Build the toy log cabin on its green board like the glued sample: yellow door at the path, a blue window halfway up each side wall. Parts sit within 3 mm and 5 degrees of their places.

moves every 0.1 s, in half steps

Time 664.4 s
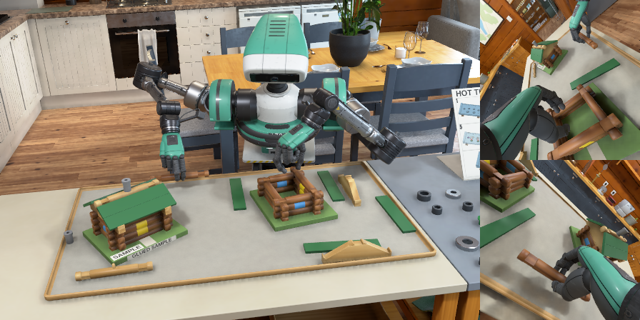C525 R444684623499600499517500401015t515532624i524561625m506562625r490543556l478542551e407630725 L531665591502600497596498527030t515476625i524431625m507430626r490460566l478461560e610667628

R528452486500482500500 L520472459500476500500
R543462476500472500500 L530490441500468500500
R553476472500466500500 L533500435500464500500
R547486475502468500500e470648391 L528506441500468500500
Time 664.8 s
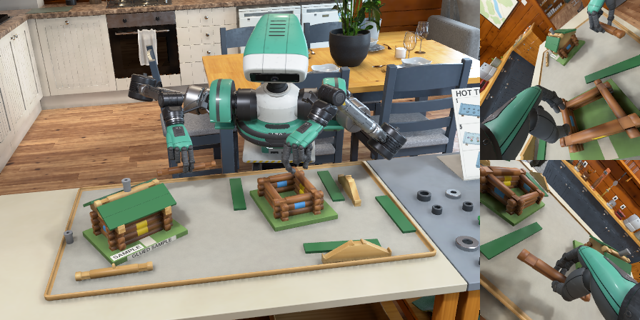C525 R452675619499600499535499406015t515532624i524561625m506562625r490543556l478542551e401641714 L536661580503600498588498547030t515476625i524431625m507430626r490460566l478461560e611663628

R534490481502476498500e491658392 L522504454500474500500
R530490484500480498500e509616408 L517504463500478500500
R534490485500480500500t502517495 L521504461500476500500
R545484477498472502500 L529504449500470500500
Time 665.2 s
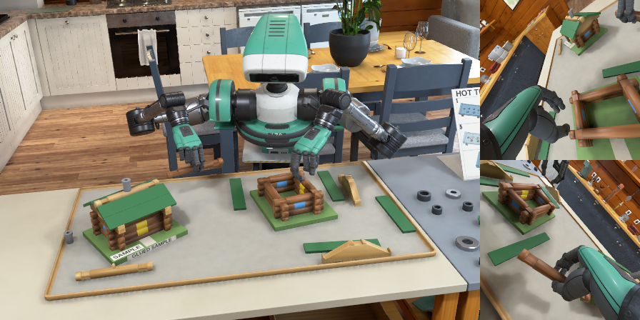C525 R459673615500600499549499413015t515532624i524561625m506561625r490543556l478542551e401666694 L540662571503600499578498562030t515476625i524431625m507430626r490460566l478461560e611662628

R553484472500466502500 L533510437500464502500
R556486470500462500500 L535514430498462502500
R557486472500462500500 L535514430498460500500
R557486472500462500500 L535514432500460500500
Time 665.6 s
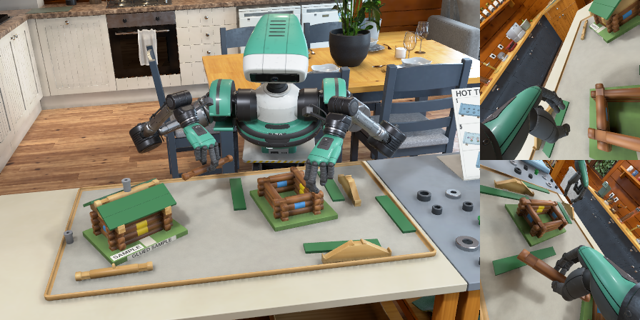C525 R469670610500600499568499426015t515531624i524561625m506561625r490543556l478542551e409673676 L546664559503600500562498579030t515476625i524431625m507430626r490460566l478461560e609661627

R557488472500464498500e535498436 L535516430498460500500
R557490472500464498500e536492442 L535520430498460500500
R557490472498464500500 L537522430498460500500
R557492472498462500500 L535522430498460500500
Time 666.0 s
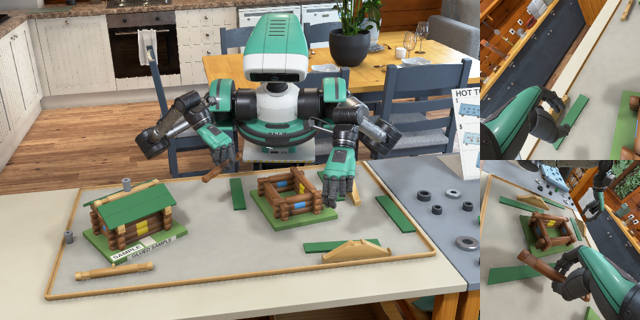C525 R482667603500600499586499450015t515531624i524561625m506561625r490543556l478542551e417672662 L555668543502600501533498594030t515476625i524431625m507430626r490460566l478461560e605658626

R557494472500464498500 L535526430498460500500
R557494472500464498500 L535526430498460500500
R557494472500462500500 L533526433498462500500
R557496472500462500500 L530524439498466500500
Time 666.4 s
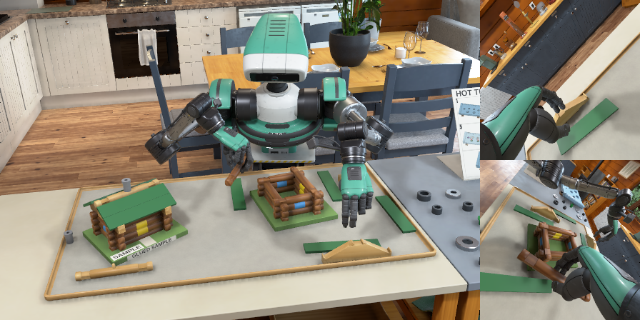C525 R494666597501600499597499475015t515531624i524561625m506561625r490543556l478542551e429671650 L562673528501600502505498600030t515476625i524431625m507430626r490460566l478461560e597655623

R557500472500464500500 L523524450498472500500
R557504472498464500500 L515528466498480500500
R557504472498464498500 L509526480498488500500
R557508472500464498500 L505514491
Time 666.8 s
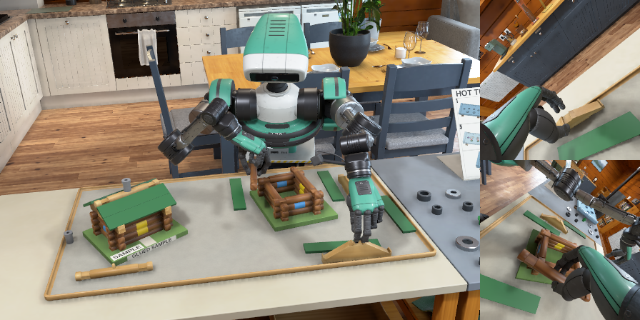C525 R504667592501600499600499498015t515531624i524561625m506561625r490543556l478542551e441667642 L566679521500600502491498600030t515476625i524431625m507430626r490460566l478461560e588652622

R555512472500464500500 L500504498
R549516477498468500500
R542516480498474500500
R528520486500482500500
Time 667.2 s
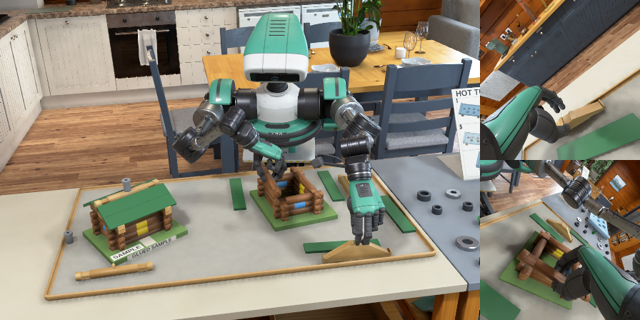C525 R516670586501600500597499524015t515531624i524561625m506561625r490543556l478542551e454664636 L566680520500600501490499599030t515476625i524431625m507430626r490460566l478461560e588652622

R517522492500488500500e511492494
Re498494498
R500504500 L500498500
hold
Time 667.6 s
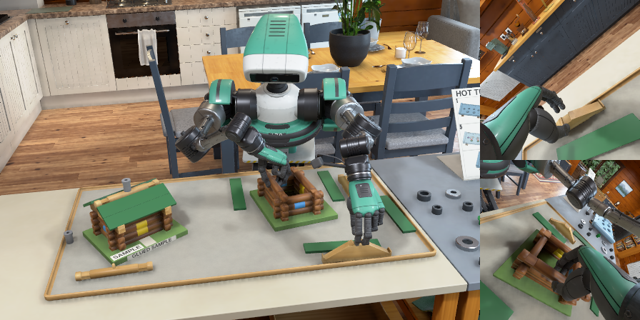C525 R518673585501600500596499529015t515531624i524561625m506561625r490543556l478542551e455663636 L566680520501600501490499599030t515476625i524431625m507430626r490460566l478461560e588652622

hold
R500496502498500500500 L498516502
R501496504 L498534502
R501500504 L500540502
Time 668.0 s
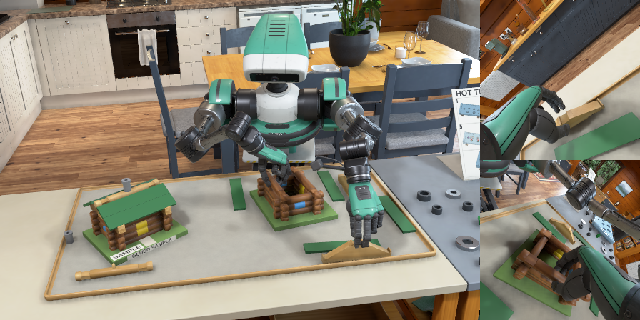C525 R518673585501600499596499529015t515531624i524561625m506561625r490543556l478542551e455663636 L566683520501600501490499599030t515476625i524431625m507430626r490460566l478461560e589655622

R500504502 L500532500t500496500i500503500m499503500
R500506500 L500522500t500494500i500505500m499506500
R500508500 L500512500t500494500i500505500
R500510502500498500500 L500504502t500494500i500505500m500506500
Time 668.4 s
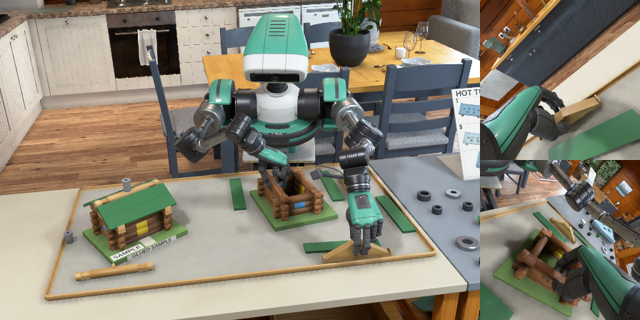C525 R518674585501600499596499529015t515531624i524561625m506561625r490543556l478542551e455664636 L566688520500600501490499599021t515471625i524435625m506435626r490460566l478461560e590658622

R500510502 L500502502t500494500i500505500m500506500
R500510502 Lt500499500i500505500m500506500
R500510500 Lt500495498i500502499m500502498
Lt501487496i499505498m500505497r500499498l501499498
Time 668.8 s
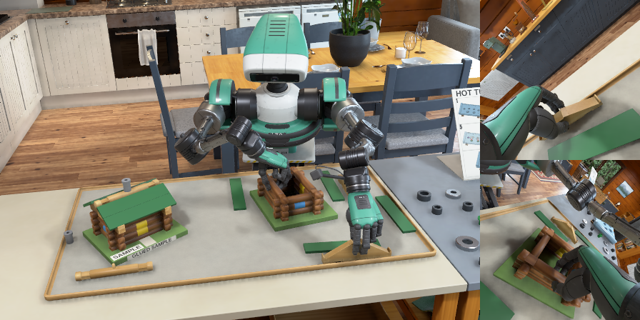C525 R518676585501600499595499530015t515531624i524561625m506561625r490543556l478542551e455665636 L566688520500600501490499599016t515470625i524439626m506439626r490460566l478461560e591658623

Lt502479493i499506497m500507496r500500497
Li498508497l501499497
Li498509497m499509496r500500497
Rt501514496i498493498m500494498 L500496500r500500497l500500498
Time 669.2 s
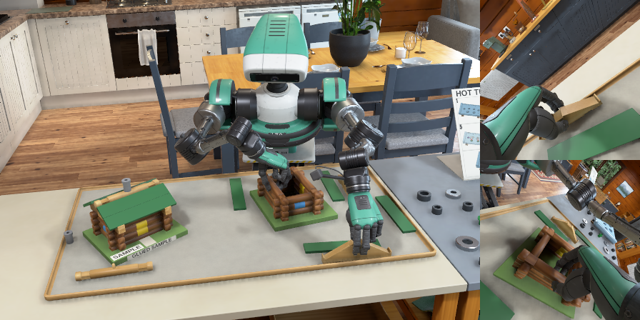C525 R518676585501600499595499530015t515531624i524561625m506561625r490543556l478542551e455665636 L566689520500600501490499599014t515467624i524438625m507438625r490460563l479460557e591658623

R500502502t500505499i499498499m500498499 L500480500l500500498
Rt500499500i500501500m500501500 L497460505r500500497l500500498
R500498500t500499500i501501500 L487442520500498500500e512476500
R500492500t500498500i501502500m500502500 L475434540500494500500r500499497l500499498e525484503
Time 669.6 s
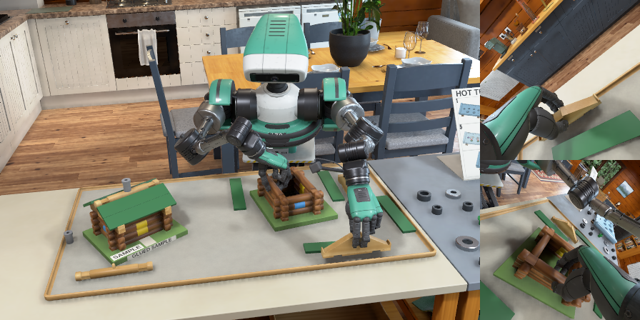C525 R518677585501600499595499530018t514530624i524562625m506562625r490543556l478542551e455665636 L565684521500600501490499599014t515467624i523438625m506438625r490460560l479460555e591655622

R498476502t500498500i500502500m500502500 L465436564500492500500e535498505
R495460505500502500500t500495500i500506500m500506500r500499501l500499501 L453442581502492500500e533504505
R481452511500512500500r500499502 L448448590502490500500r500499498l500499498e525504505
R462452517500522500500t501499500i500502500m500502500r500498506l501498505 L444452591502490502500e512500502
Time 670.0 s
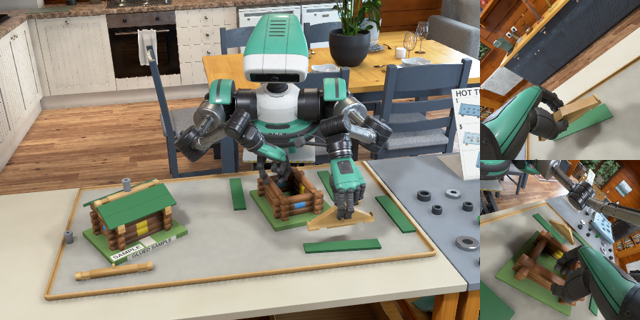C525 R517670586501600499596500527027t514525624i524567625m506568625r490542557l478541552e454663636 L556670537501600501483499599014t515467624i523438625m506438625r490459557l478459552e598655624

R445460524500532500500t501498500i499503500m500503500r500499504l501499503 L442454593502490502500e504496501
R435474529500536500500r501497504l501499506 L443458595504490499500r499499499e496494501
R432488530500538500500t500498500r500499505 L441464597504490499500e488494498
R432496530500538500500i500501500l501499504 L441470595502490500500e488486498
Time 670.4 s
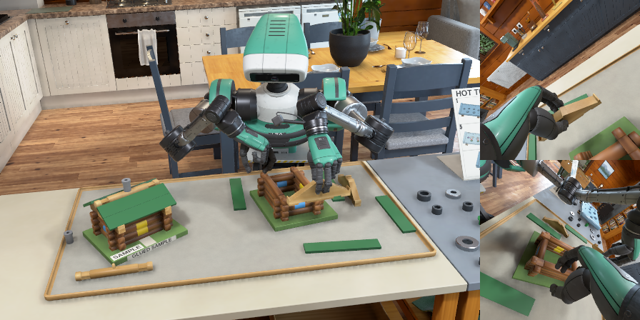C525 R504664591501600498600500503031t515524624i523570625m506570625r490539562l479540557e440665642 L544662556500600501476499597014t515467624i523438625m506438625r490458556l478458551e598655624

R432502530500538500500l500500502 L448490586502490502500e498480500
R432506532500538500500r500500502 L456508573502492502500e504478501
R432512530502538500500r500500501 L471524551504494499500e508484503
R433514530502538500500 L484526529e510488503
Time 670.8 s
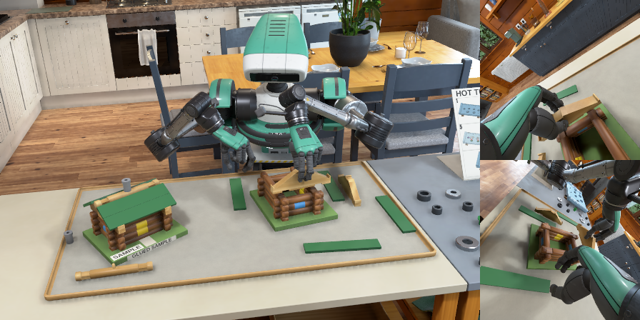C525 R490665598500600498597499475032t515523624i524570625m506570625r490540566l478540559e425669653 L535662571500600501470499596014t515467624i523438625m506438625r490458556l478458551e599651624

R433516530500538500500 L493518511e508494503
R433518530500538500500
R432518530500538500500 Lt501482493r500499500
R433520530502538500500 L500500502
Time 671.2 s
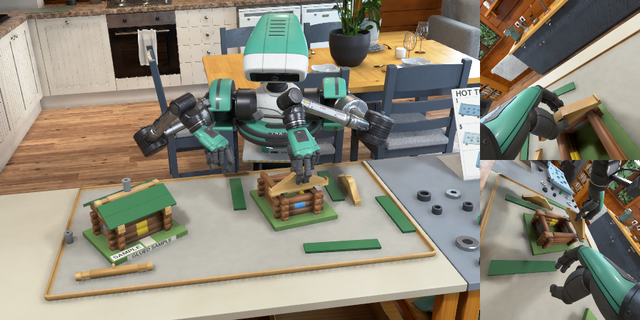C525 R476669604500600498586499449032t515523624i524570625m506570625r490540566l478540559e413671668 L534665572500600502470498595014t515467624i523438625m506438625r490458556l478458551e599650624

R439522527500534500500
R449522523500530500500 Le504490501
R464524517500520500500
R477524511500512500500 Le507484503
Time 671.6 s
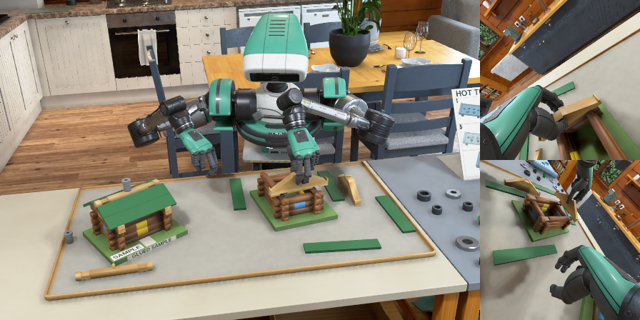C525 R465674608500600498574499432032t515523624i524570625m506570625r490540566l478540559e405669683 L534665572500600503470498595014t515467624i523438625m506438625r490457556l478458551e600649624

R489518506
hold
R500500500
hold
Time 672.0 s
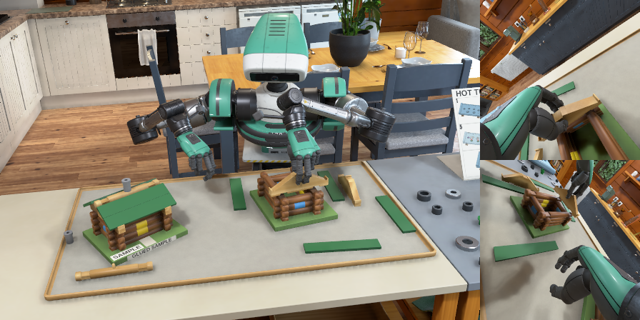C525 R464676609500600498572499431032t515523624i524570625m506570625r490540566l478540559e404668686 L534665572500600503470498595014t515467624i523438625m506438625r490457556l478458551e601648625

L500500500
L498506500498502500500
L498512502496504501500t500482494i499510497e515498504
L500512502e515492504
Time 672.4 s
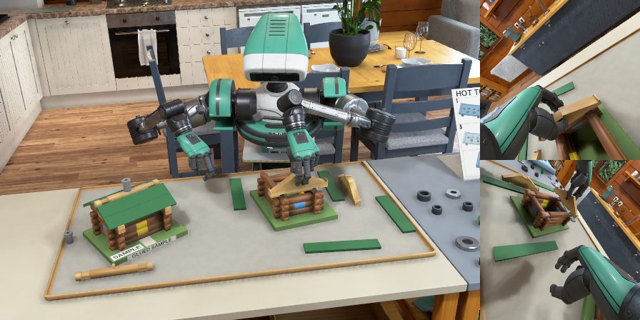C525 R464676609500600498572499431032t515523624i524570625m506570625r490540566l478540559e404668686 L534666572500600501471499596014t515467624i523438625m506438625r490457556l478458551e602648625

L500510500e508490503
L500510500e504496501
L500510500
L500510502
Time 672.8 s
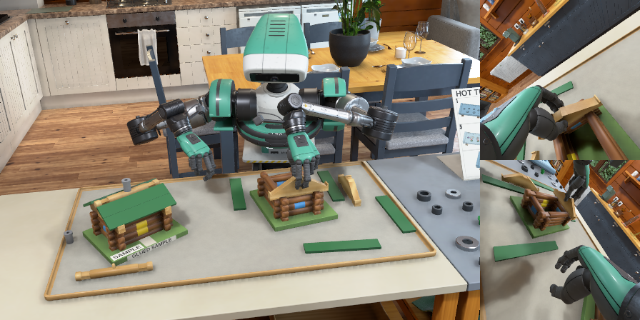C525 R464676609500600498572499431032t515523624i524570625m506570625r490540566l478540559e404669686 L534669572500600501472499596014t514467624i523438625m506438625r490457556l478458551e603647625

L500508500
L500504500
hold
L500502500500502500500
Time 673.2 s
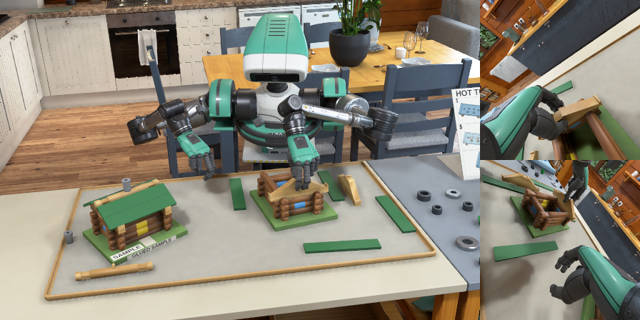C525 R464676609500600498572499431032t515523624i524570625m506570625r490540566l478540559e404669686 L534670572500600501472499596014t514467624i523439625m506438625r490457556l478458551e603647625

hold
hold
R502482500 Lt501486496i499507498m500507498
R506464499 Lt500495499i500502499m500502499
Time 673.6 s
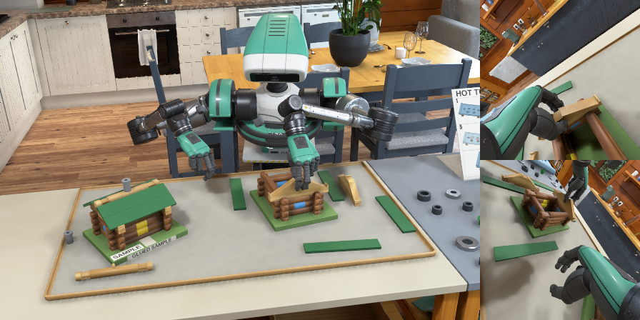C525 R464675609500600498572499431032t515523624i524570625m506570625r490540566l478540559e404669685 L534670572500600501472499596014t514467624i523439625m506438625r490457556l478458551e603648625

R528456498500494500500 L502500500t500501500i500499500m500499500
R556458498500488500500t500501500i500499500m500499500 L500494500t500501500
R583466498500482500500t500505499 L500478500t500502500i500498500m500498500
R599474498500478500500t500501500 L504460501t500502500i500498500m500498500
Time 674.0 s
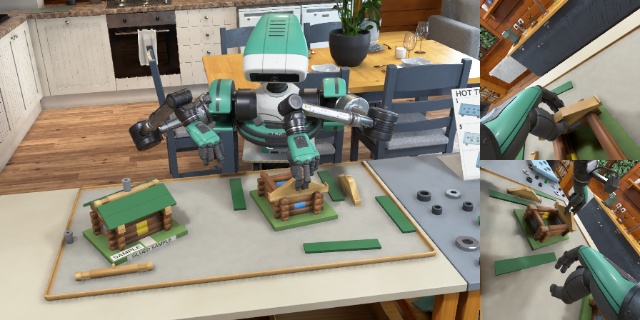C525 R474667609500600498577499436030t515524624i524570625m506570625r490540566l478540559e409669673 L534668572500600501472499596018t514470624i524437625m506437625r490457556l478458551e603647625

R605478499500476500500 L518444510500502500500t500506500i500494500m500494500r500501501l500501501e514460510
R607480499500476500500 L537438521500506500500t500502500i500498500m500498500r500501502e537448521
R607482499500476500500 L566450535500512500500t500505500i500495500m500495500r500503503l501503503e569464533
R609486499500476500500e563484432 L587470544500516502500t501503500r500501506l501501505e593494541
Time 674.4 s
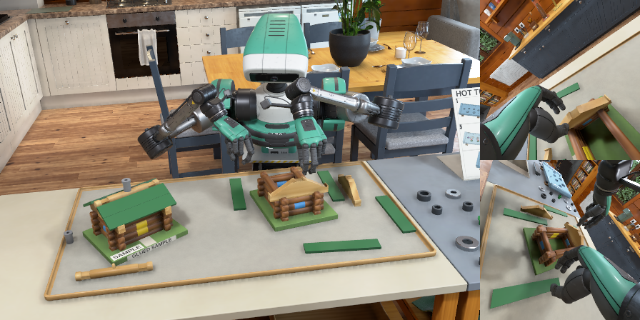C525 R496663608500600499587499451030t515525624i524570625m506570625r490540566l478540559e422669656 L541657576500600501477499597026t514474624i524433625m506433625r490459558l478460552e610639629

R609490499500476500500 L600488550500516502500r500501504l501501504
R609492499500476500500 L602498552502516500500m501499500r500500503
R607496499500476498500 L602506552502518498500r500500502l500500502
R607498499500476498500 L602506552502518500500r500500502
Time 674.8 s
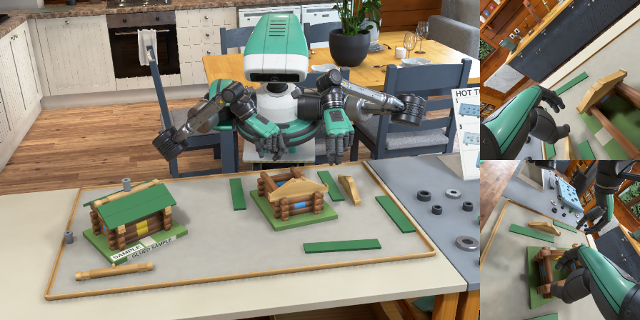C525 R518661608500600499594500467030t515525624i524570625m506570625r490540566l478540559e437665644 L562656586500600501488499599032t515476624i524430625m506430625r490460562l479461557e631643641

R607502499500476498500 L603508554502518500500r500500502l500500502
R607504499498476498500 L603510554502518500500r500500502
R607506499498476498500 L600514552502518498500r500500502l501500501
R607510499500476498500 L600516550502518500500l501500501
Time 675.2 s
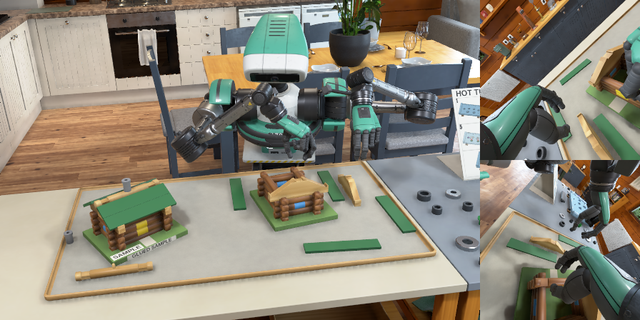C525 R541662608501600499599499484030t515525624i524570625m506570625r490540566l478540559e454663636 L583658597500600501502499600032t515477624i524430625m507430625r490460565l478461559e648648662

R605520499500478500500 L600518550502516500500
R603530498500478500500 L600522550500516500500
R601538498498478498500e576492495 L598524553500518500500
R597540498500478498500e564478497 L598526551502518500500e510514630
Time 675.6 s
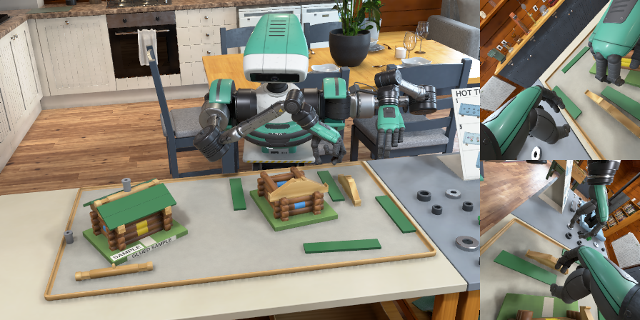C525 R560667607500600500600500498030t515525624i524570625m506570625r490540566l478540559e472661633 L601662606500600501512499599032t515477624i524430625m507430625r490460566l479461559e656650691

R585536498500480498500e552466499 L598526551502516500500e498520615
R570536496500484498500e545468502 L596528549500516500500
R546530496497490496500e525476503 L585526544500514500500
R526528498e508486501 L570526539500512500500
